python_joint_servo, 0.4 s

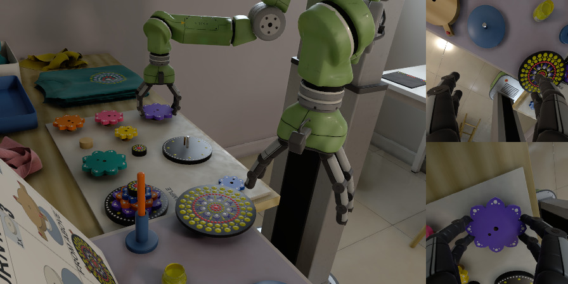R joints 23 -35 35 90 145 109 -42, 306 -291 819, 0 0 -100, -96 27 0, 87, tips 18 -54 147, 18 49 147, -18 48 147, -18 -51 147. L joints 37 -35 84 56 131 132 -145, 369 413 985, 0 0 -100, 51 -86 0, 126, tips 18 74 147, 18 -74 147, -18 -74 147, -18 74 147. Torso joints 828. Base. Camera 764 781 1338, -47 -75 -47, -87 49 8
right.servo_j([0.395, -0.610, 0.604, 1.573, 2.533, 1.902, -0.736])
right.gripper.move(0.087)
right.move_thumb(0.018, -0.054, 0.147)
right.move_index(0.018, 0.049, 0.147)
right.move_middle(-0.018, 0.048, 0.147)
right.move_ring(-0.018, -0.051, 0.147)
left.servo_j([0.643, -0.605, 1.460, 0.976, 2.294, 2.310, -2.530])
left.gripper.move(0.126)
left.move_thumb(0.018, 0.074, 0.147)
left.move_index(0.018, -0.074, 0.147)
left.move_middle(-0.018, -0.074, 0.147)
left.move_ring(-0.018, 0.074, 0.147)
torso.move(0.828)
base.move(0.000, 0.000, 0.000)

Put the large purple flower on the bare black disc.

right.servo_j([0.329, -0.607, 0.605, 1.601, 2.508, 1.950, -0.502])
right.gripper.move(0.065)
right.move_thumb(0.019, -0.036, 0.146)
right.move_index(0.018, 0.024, 0.145)
right.move_middle(-0.018, 0.023, 0.145)
right.move_ring(-0.018, -0.025, 0.145)
